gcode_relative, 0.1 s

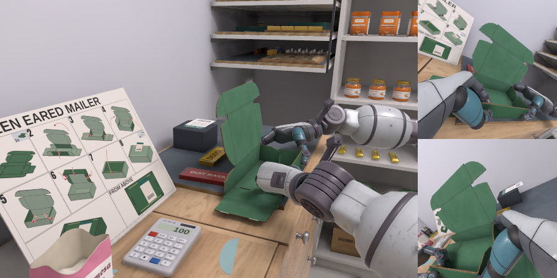R 635 -83 44, -2 90 -44, 100 2 0, 119, tips 20 -17 149, 30 137 149, 6 133 151. L 573 86 51, 0 -88 -47, -100 0 1, 4, tips 21 -47 151, 29 -71 152, 6 -73 152. Base. Camera 404 890 422, 41 -86 -31, -90 -43 1

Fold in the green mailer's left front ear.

T1 G91 G1 X0.0 Y0.0 Z0.0 A0.0 B0.0 C0.0 S116.2
T2 G91 G1 X0.3 Y2.7 Z0.0 A0.0 B0.0 C0.0 S0.0
T2 M100 (thumb) -1.1 5.5 2.0
T2 M100 (index) 0.1 -3.1 1.5
T2 M100 (middle) -0.1 -1.7 0.8
